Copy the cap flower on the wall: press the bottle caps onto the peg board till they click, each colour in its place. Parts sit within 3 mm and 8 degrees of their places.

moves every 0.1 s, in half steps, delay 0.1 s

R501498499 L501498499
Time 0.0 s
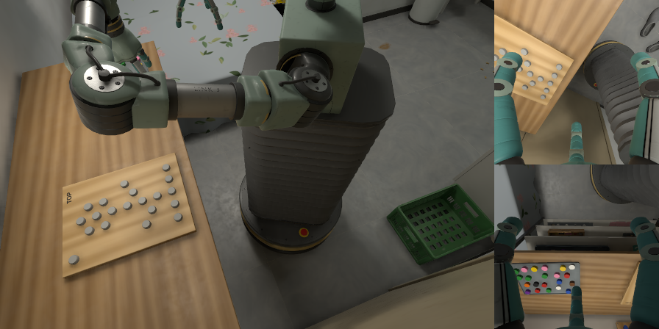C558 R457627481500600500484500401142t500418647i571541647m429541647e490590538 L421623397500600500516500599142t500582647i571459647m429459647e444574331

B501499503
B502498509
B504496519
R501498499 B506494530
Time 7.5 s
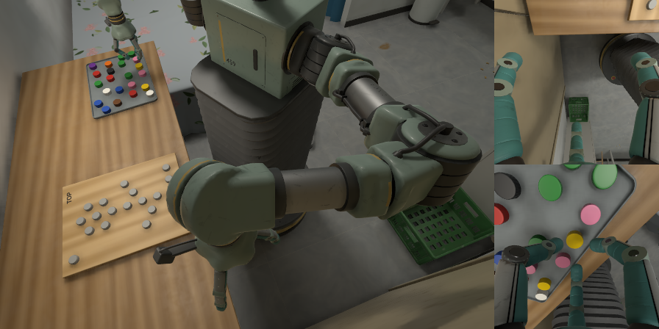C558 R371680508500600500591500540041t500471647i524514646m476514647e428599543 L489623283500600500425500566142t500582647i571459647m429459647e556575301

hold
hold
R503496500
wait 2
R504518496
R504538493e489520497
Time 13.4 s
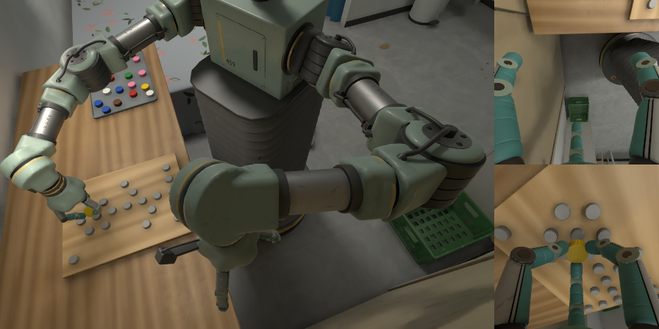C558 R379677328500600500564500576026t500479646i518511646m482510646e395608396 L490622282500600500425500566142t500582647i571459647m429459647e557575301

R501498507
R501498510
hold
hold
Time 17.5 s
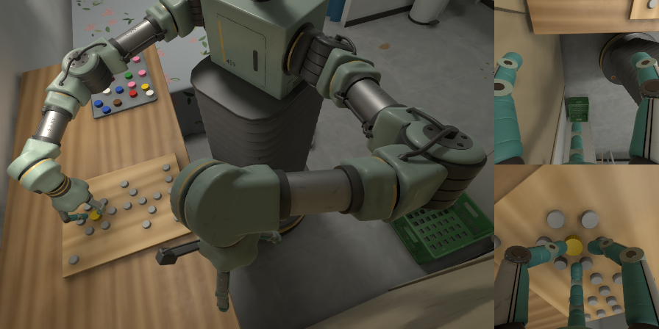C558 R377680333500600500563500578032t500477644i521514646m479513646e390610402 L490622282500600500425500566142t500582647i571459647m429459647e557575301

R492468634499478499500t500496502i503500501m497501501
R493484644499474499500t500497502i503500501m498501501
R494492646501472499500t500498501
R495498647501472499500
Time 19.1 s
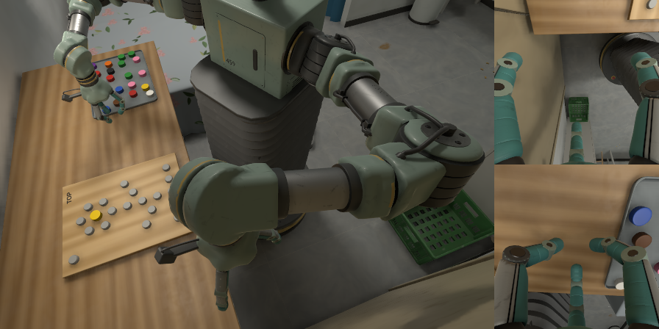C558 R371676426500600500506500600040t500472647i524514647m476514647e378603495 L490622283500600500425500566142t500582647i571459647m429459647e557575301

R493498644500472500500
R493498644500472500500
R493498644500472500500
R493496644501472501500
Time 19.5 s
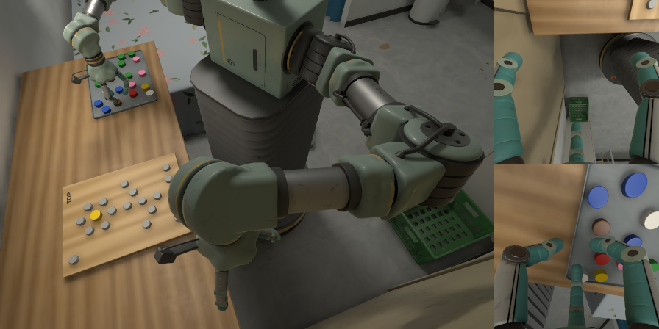C558 R370676449500600499490501600040t500472647i524514647m476514647e391605516 L490622283500600500425500566142t500582647i571459647m429459647e557575301

R493498644501470501500
R493498644503470500500
R494498646501470499500e591500574
R493496644500472500500e588496565
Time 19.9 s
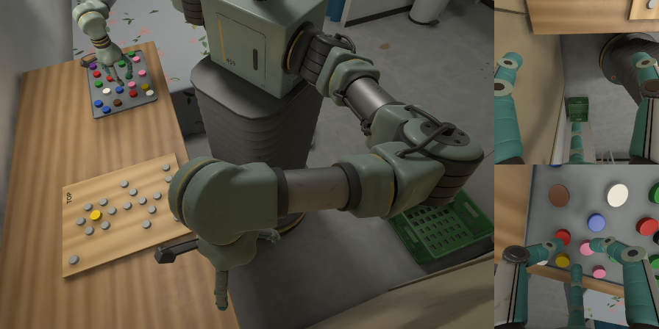C558 R368677473500600500474500597040t500472647i524514647m476514647e407605531 L490622283500600500425500566142t500582647i571459647m429459647e557575301

R493496644500472500500e587496558
R493498644501472501500
R494498643501470501500
R494502640501470501500
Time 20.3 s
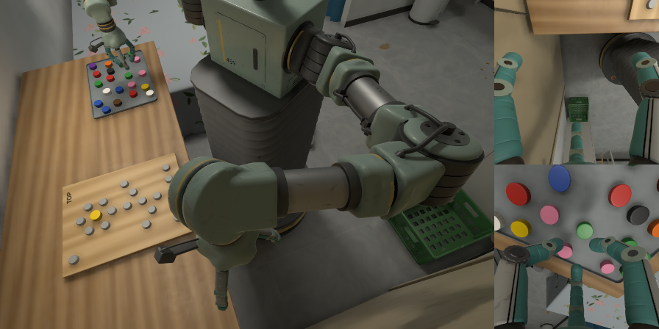C558 R367676494500600500461500592040t500472647i524514647m476514647e418604538 L490622283500600500425500566142t500582647i571459647m429459647e557575300

R496506636500472500500e553484524
R495512614500476500500e538494517
R497518585500480500500e524504511
R498516548
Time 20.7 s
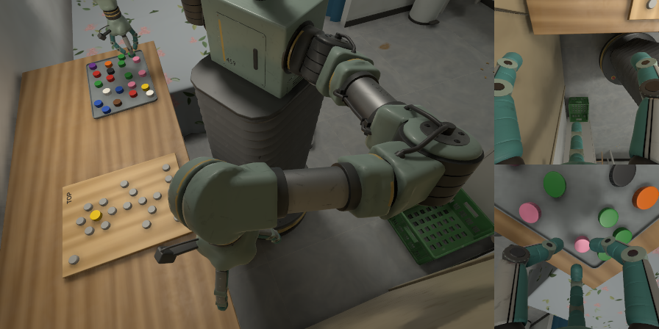C558 R366679516500600499446501584040t500472647i524514647m476514647e429602544 L490622283500600500425500566142t500582647i571459647m429459647e557575300

R499510523
R501502507
hold
hold
hold
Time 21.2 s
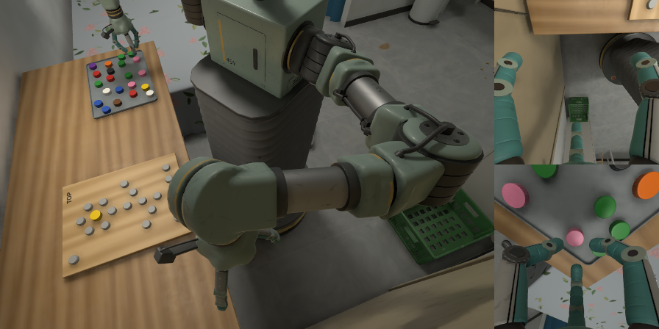C558 R366680519500600500444500583040t500472647i524514647m476514647e429602544 L489622283500600500425500566142t500582647i571459647m429459647e557575300

hold
R501498499
R502496496
hold
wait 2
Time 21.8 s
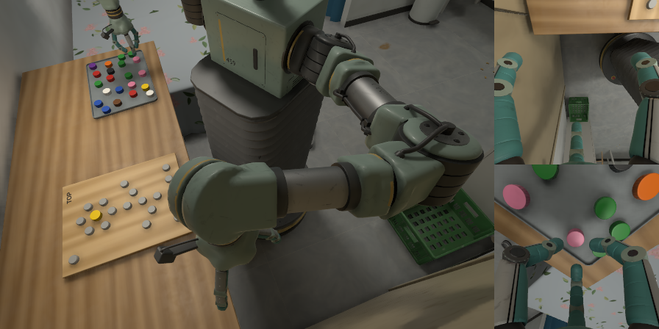C558 R366680519500600500444500583040t500472647i524514647m476514647e429602544 L489622283500600500425500566142t500582647i571459647m429459647e557575300

hold
R504518499
R504536499
R504550499
R503550500t500505500i497498500m504498500
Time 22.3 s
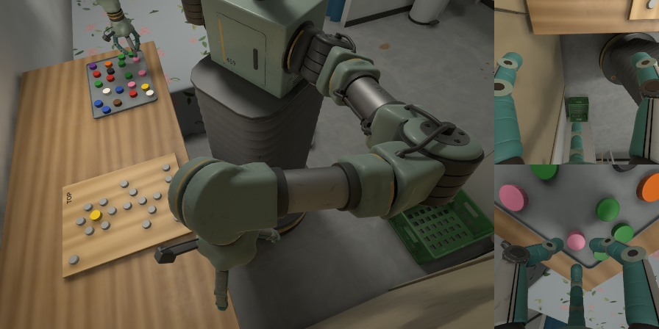C558 R366684518500600500444500583040t500472647i524514647m476514647e428603543 L490622283500600500425500566142t500582647i571459647m429459647e557575300

R503542500i496497500
R503530500t500505500m505497500
R503516500t500505500i496498500m505497500
R503508500t500501500i499500500m501499500e499512499
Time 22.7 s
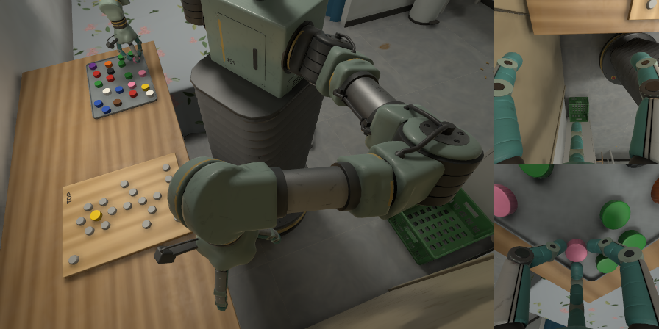C558 R366691518500600500444500583030t500477647i520511647m480511647e427606543 L489622283500600500425500566142t500582647i571459647m429459647e557575300

R503500500t500505498i494497498m505497498
Rt500508496i489494495m510494495
R503496500t500511495i486492493m514492493
R503490500
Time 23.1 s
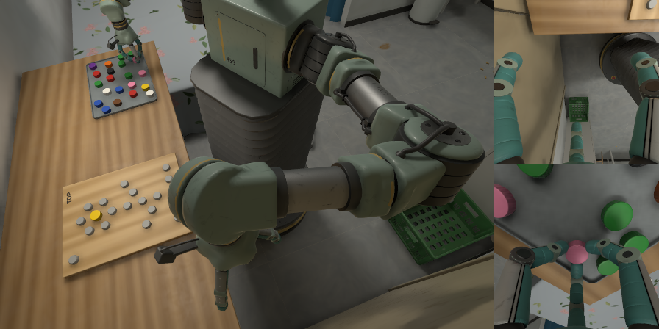C558 R366691518500600500444500583026t500479646i518511646m482510646e427607543 L490622283500600500425500566142t500582647i571459647m429459647e557575300

R501472499i488492494
R503452494m512494494
R502430468
R503420436e487476498
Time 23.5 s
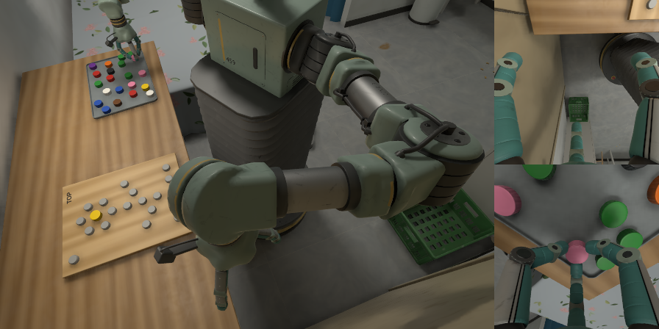C558 R366686517500600500444500583026t500479646i518511646m482510646e428604543 L489622283500600500425500566142t500582647i571459647m429459647e557575300

R505432400500504500500e469488488
R505454374e447498476
R504476359500506500500e428504464
R505490356500506500500e419508455
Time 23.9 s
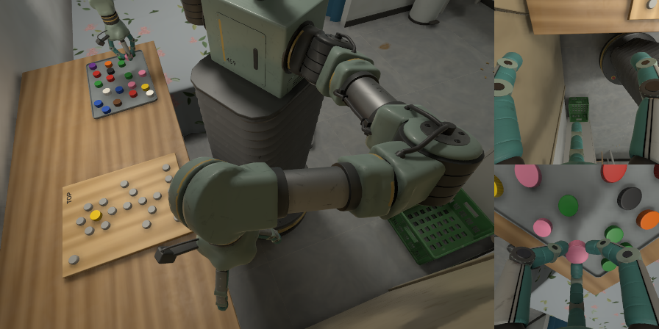C558 R366677499500600500446500584026t500479646i518511646m482510646e421603540 L490622283500600500425500566142t500582647i571459647m429459647e557575300

R505496353500508500500e411512446
R506498354500508500500e406510438
R505496353500506500500e402508428
R506496354500506500500
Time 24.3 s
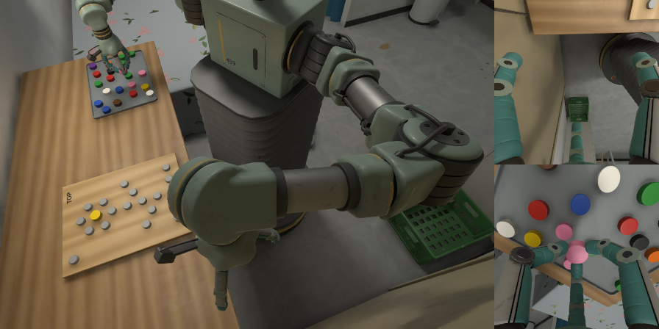C558 R367677475500600500449500586026t500479646i518511646m482510646e406604531 L489622283500600500425500566142t500582647i571459647m429459647e557575300

R506496352500506500500
R506498352499506501500
R506498352499506501500
R506498354499506501500i488491493
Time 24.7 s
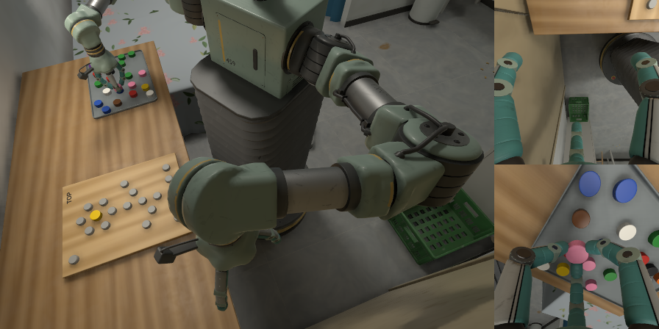C558 R367677453500600501452499588026t500479646i518511646m482510646e394604520 L489622283500600500425500566142t500582647i571459647m429459647e557575301

R506496354500508500500
R506496354500508500500e425494367
R505496353
R505496353499506501500
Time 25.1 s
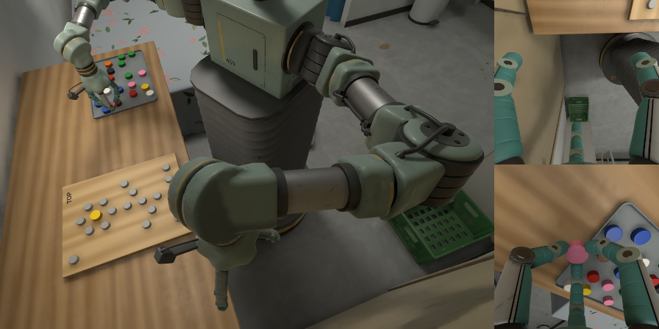C558 R367677426500600501456499590026t500479646i519510646m483511646e378604494 L490622283500600500425500566142t500582647i571459647m429459647e557575301

R505498353499506501500
R506498354497508500500t500506498i492495497m507495497
R506498354
R506496354499506499500
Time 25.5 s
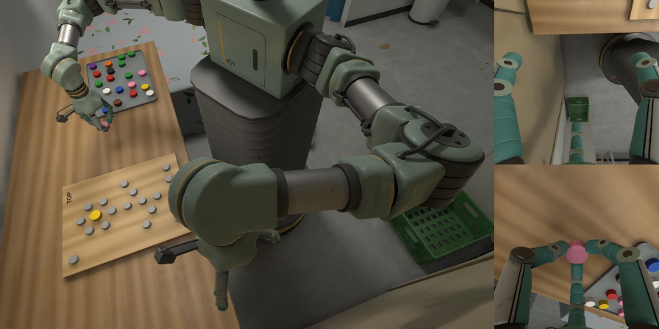C558 R368677402500600500459500591026t500479646i519510646m482510646e371604471 L490622283500600500425500566142t500582647i571459647m429459647e557575301

R506498354500506500500i491495496m507496497
R505496353499508501500
R505496353
R505496353499506501500
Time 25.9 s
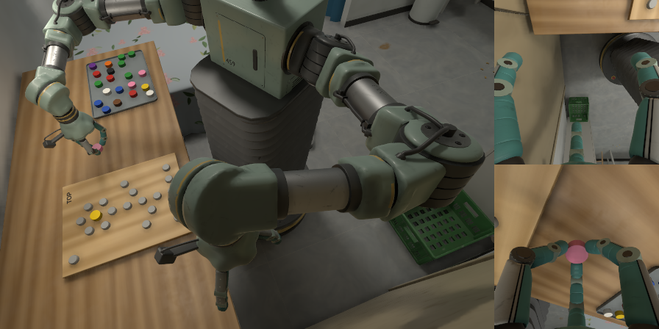C558 R368677378500600500463500593026t500479646i519510646m482510646e371605447 L490622282500600500425500566142t500582647i571459647m429459647e557575301

R506498354499506501500t500508497i490493495m508495496
R506498354499506501500t500509497i489493495m509494496
R506498357499506501500t500510496i488492494m511494495
R504500364499506501500
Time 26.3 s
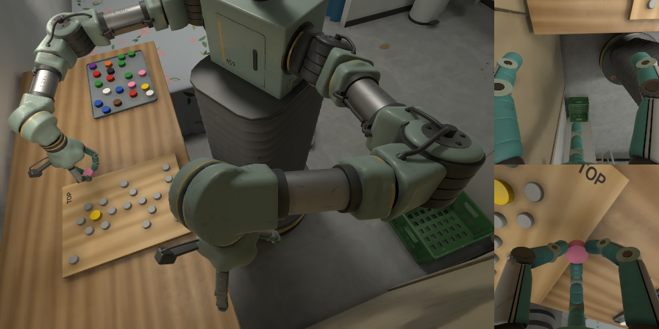C558 R368677353500600500466500594026t500479646i519510646m482510646e378606423 L490622282500600500425500566142t500582647i571459647m429459647e557575301

R504504387499506501500
R503508415m511493495
R500506450499504501500
hold
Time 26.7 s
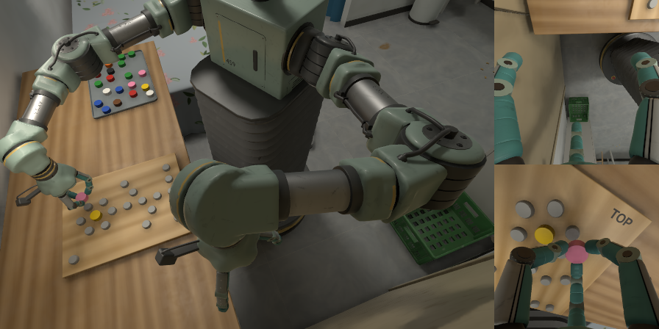C558 R369678337500600501469500595026t500479646i519510646m482510646e388608404 L490623282500600500425500566142t500582647i571459647m429459647e557575301

R500498497
hold
hold
hold
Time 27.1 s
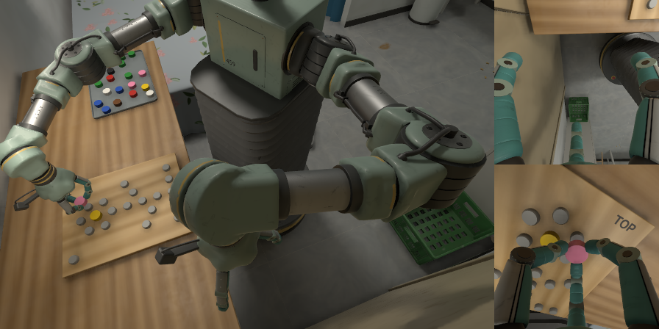C558 R369678336500600500469500595026t500479646i519510646m482510646e389608403 L490622282500600500425500566142t500582647i571459647m429459647e557575301

hold
hold
R501498507
hold
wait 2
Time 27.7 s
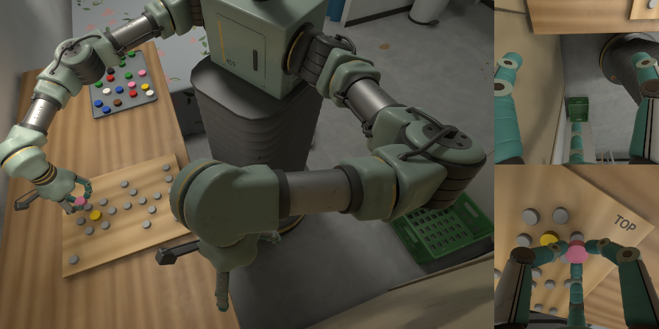C558 R369678336500600500469500595026t500479646i519510646m482510646e389608404 L490623282500600500425500566142t500582647i571459647m429459647e557575301

hold
R501512504
R501526504
R501536504
R501536504
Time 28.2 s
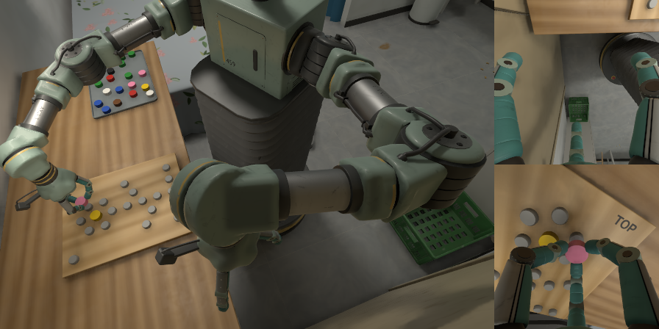C558 R369681336500600500469500595026t500479646i519510646m482510646e389611403 L490622282500600500425500566142t500582647i571459647m429459647e557575301

R500530503
R501526504
R501520504
R501512504
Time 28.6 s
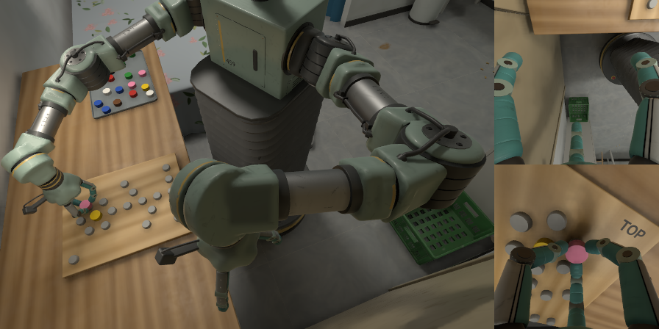C558 R369687336500600500469500595026t500479646i519510646m482510646e390614403 L490623282500600500425500566142t500582647i571459647m429459647e557575301

hold
R501500504
hold
hold
hold
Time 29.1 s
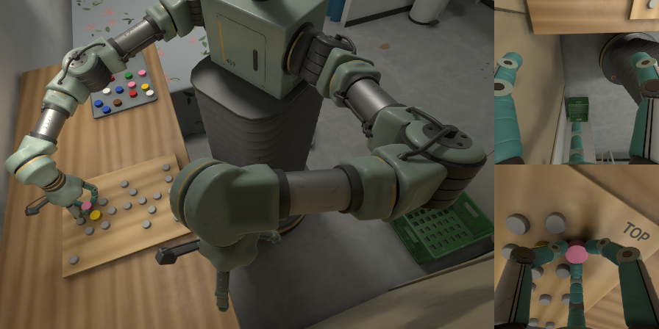C558 R369688336500600500469500595026t500479646i519510646m482510646e390614402 L490622282500600500425500566142t500582647i571459647m429459647e557575301

R501504504t500514493i483489491m515492492
R501508504t500526485i469482478m529484480
R501514504t500537474i458475460m541477462
R501520504t500536474i458475459m541476461
R503526506m540476462
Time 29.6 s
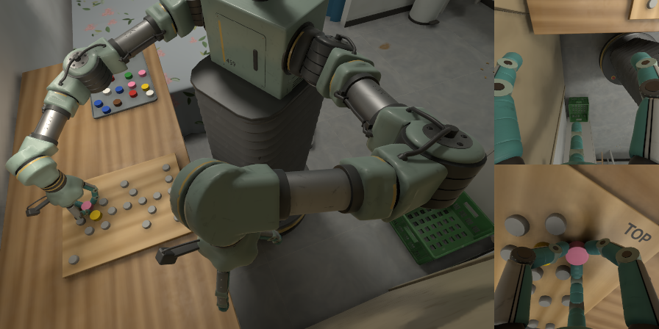C558 R369689336500600500469500595023t500481645i518510645m483510645e391615402 L490622282500600500425500566142t500582647i571459647m429459647e557575301

R501530507i459475460
R501530507t500534476i458476461m541476461
R501530507
hold
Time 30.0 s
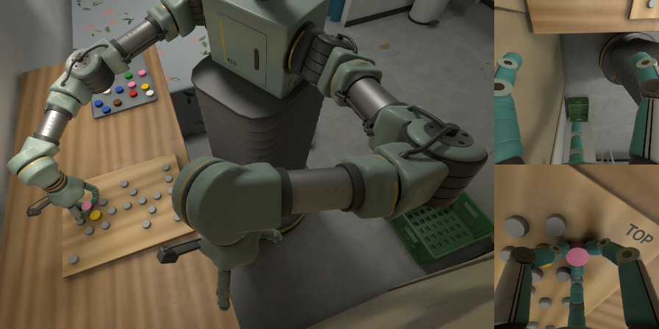C558 R369689336500600499469501595023t500482644i518510644m483510644e391616401 L490622283500600500425500566142t500582647i571459647m429459647e557575300

hold
R501518507t500519490i475486485m524486485
R501508507t500499500i499500500m501500500
R501504507t500499500i501500500m499500500
R501500507t500498500i502501500m498501500
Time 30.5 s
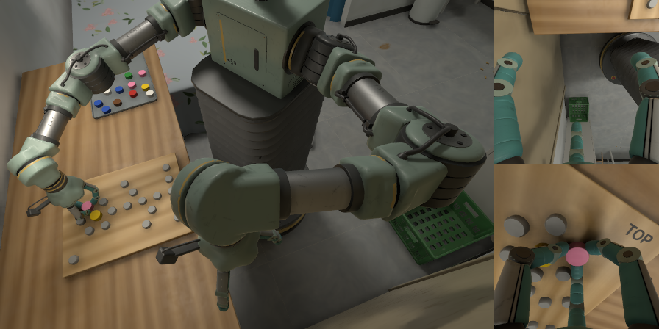C558 R369689336500600500469500595026t500480645i519511645m482511645e391615401 L490623282500600500425500566142t500582647i571459647m429459647e557575300

R501496507t500497500i502501500m498501500
R501490507t500499500i500500501m500501500
R501472507t500498500i502501500m499501500
R502450514i501501500
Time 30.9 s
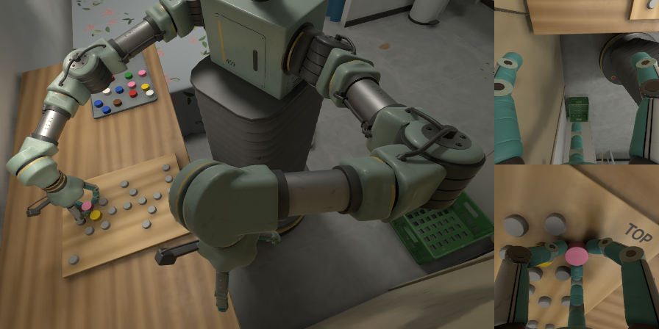C558 R369688336500600500469500595030t500477645i520512645m481512645e390614403 L490623282500600500425500566142t500582647i571459647m429459647e557575301

R503434544500506500500
R505432581500512500500m498501500
R506448618500522500500t500498501i502501501m497501501
R507466639500530500500t500497501i503502501m496501501
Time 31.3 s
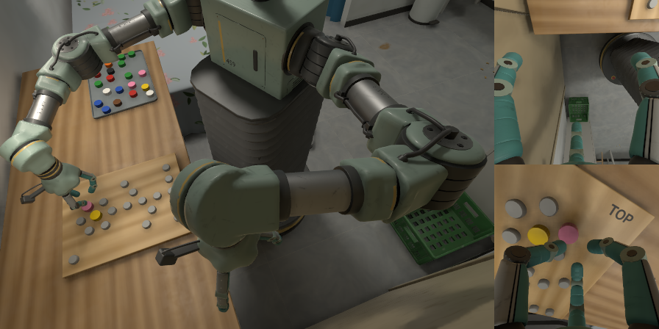C558 R369679343500600500473500596032t500476645i521512645m480513645e385609410 L490623282500600500425500566142t500582647i571459647m429459647e557575301

R509482647500534500500t500496502m497501502
R511492649501536499500i502501501m498501501
R511496649500536497500
R511498649500536497500t500499500
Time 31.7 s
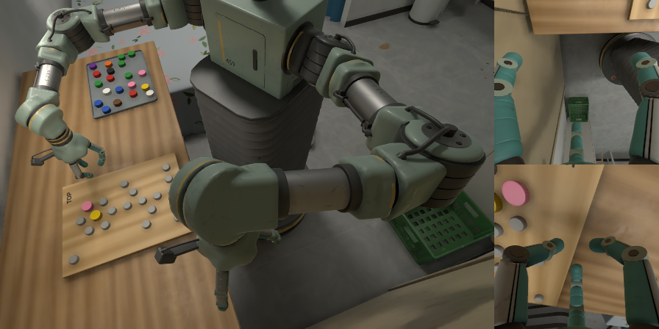C558 R370676370499600500494500600040t500472647i524514646m476514646e372605440 L490622283500600500425500566142t500582647i571459647m429459647e557575301

R509498650501536499500
R509498650501536499500
R509498650501538499500m499500500
R509498650500538500500
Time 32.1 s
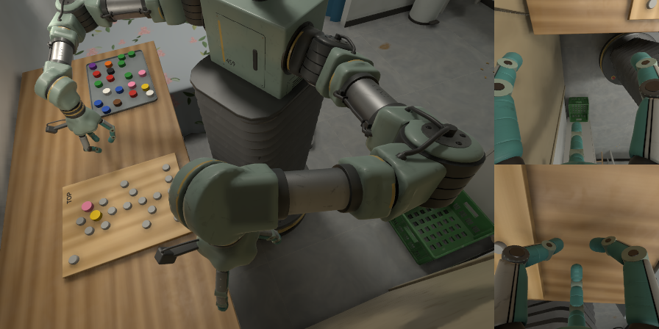C558 R372676394500600500515500599040t500472646i524514646m476514646e371606464 L490622283500600500425500566142t500582647i571459647m429459647e557575301

R509498647500536500500
R509498647500536500500
R509498647501536499500
R509498647501536499500
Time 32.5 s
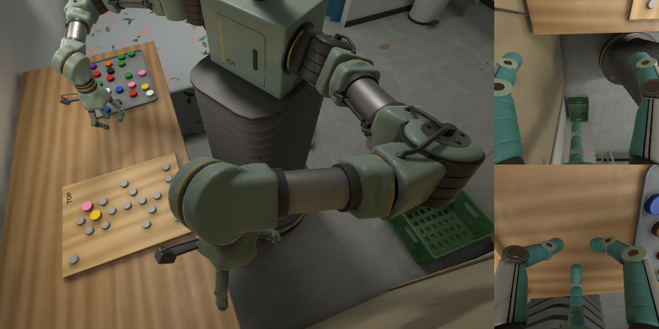C558 R373677418500600499535501594041t500472646i524514646m475514646e376606488 L490622283500600500425500566142t500582647i571459647m429459647e557575301

R511498649501536499500
R509496647500536500500
R509496647500538500500
R509496647500538500500
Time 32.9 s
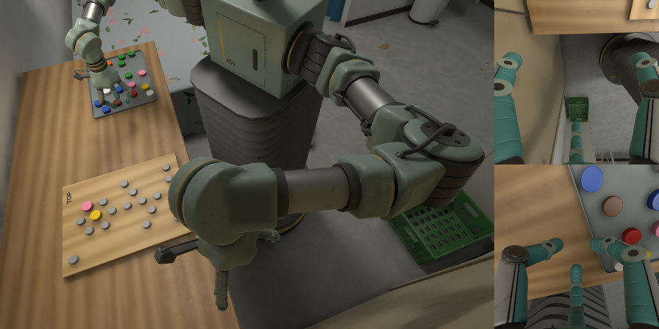C558 R374676442500600499554501584041t500472646i524514646m475514646e387604511 L490622283500600500425500566142t500582647i571459647m429459647e557575301

R509498647501538499500
R511498649503536500500
R509498647503536500500e605486594
R509498647501536501500e612488587
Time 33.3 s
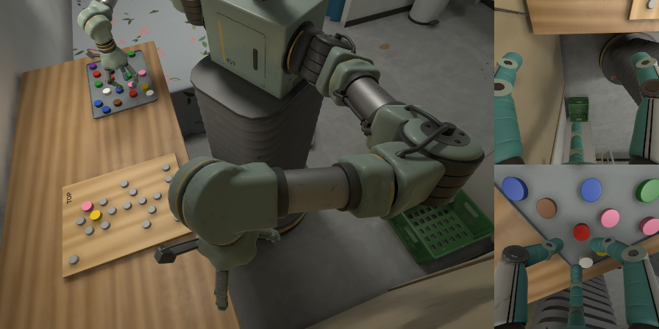C558 R376677467500600500570500571041t500472646i524514646m475514646e404601529 L490622283500600500425500566142t500582647i571459647m429459647e557575300

R510502645500536500500e609492576
R510506639500536500500
R509516612500530500500
R507522584500524500500
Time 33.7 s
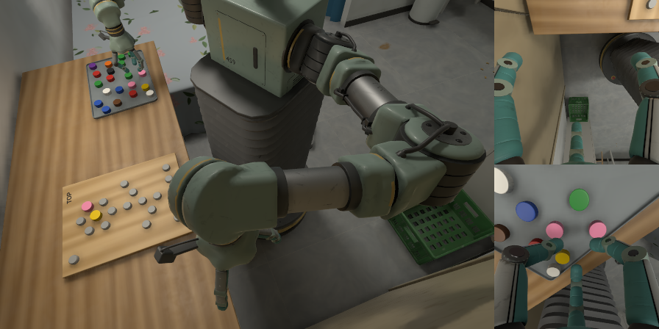C558 R377678489500600500583500556041t500472646i524514646m475514646e422600541 L490622283500600500425500566142t500582647i571459647m429459647e557574300

R504518548500514500500
hold
hold
hold
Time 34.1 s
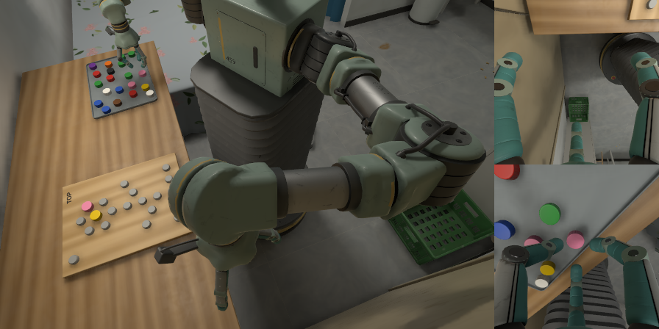C558 R377680495500600500586500550041t500472646i524514646m475514646e426600542 L489622283500600500425500566142t500582647i571459647m429459647e557575300

hold
hold
hold
R503498497
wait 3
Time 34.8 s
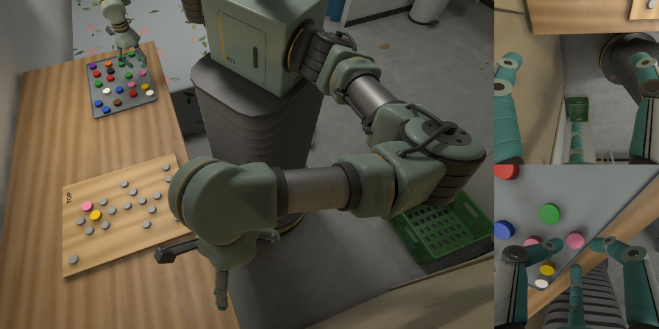C558 R377680495500600500586500550041t500472646i524514646m475514646e425600542 L490622283500600500425500566142t500582647i571459647m429459647e557575300

hold
R504516499
R504534496
R504548496
R503548497t500504500i497498500m503499500
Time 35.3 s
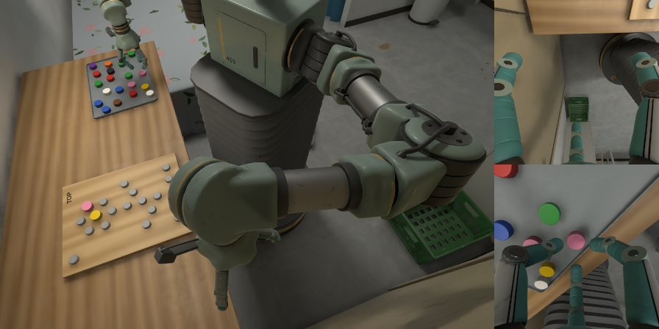C558 R378683495500600500586500550041t500472646i524514646m475514646e425600542 L490622283500600500425500566142t500582647i571459647m429459647e557575300

R503540500i496498500m504498500
R501528501t500504500i496498500
R501516501t500504500i496498500m504498500
R503506500t500504500i496498500m504498500
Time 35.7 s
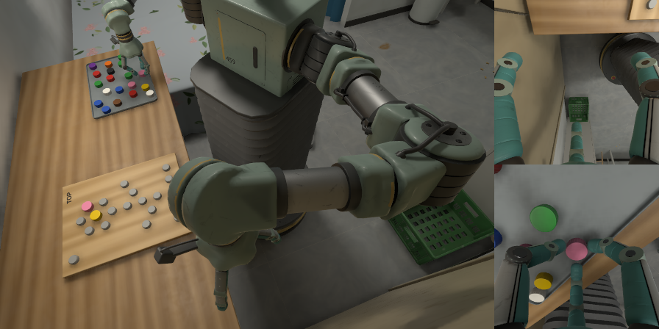C558 R378690494500600500586500550034t500475646i521512646m478512646e422602541 L489622283500600500425500566142t500582647i571459647m429459647e557575300

Rt500504500i496498500m504498500
Rt500502499i497498498m503498498
R503496500t500506497i492495496m508495496
R501492501t500510495i487492493m513493493
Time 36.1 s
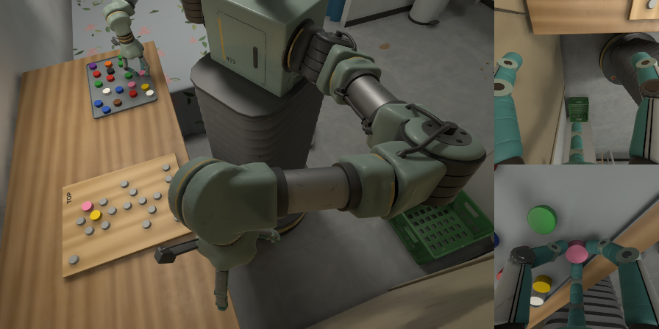C558 R378691494500600500586500550028t500478646i519511646m481511646e422602541 L490622283500600500425500566142t500582647i571459647m429459647e557575300

R503472500e506498503
R503450494e507492504
R504430466m511494495e493492498
R506422434500498500500
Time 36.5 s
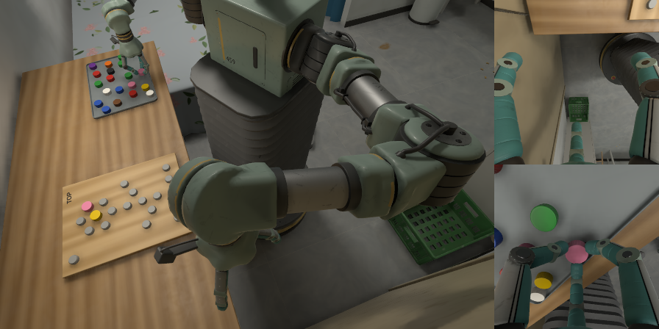C558 R378687494500600500586500550026t500479646i518511646m482511645e423601541 L489622283500600500425500566142t500582647i571459647m429459647e557575300

R509434396500494500500
R511456369501492499500
R512478355500490500500
R513490350500490500500
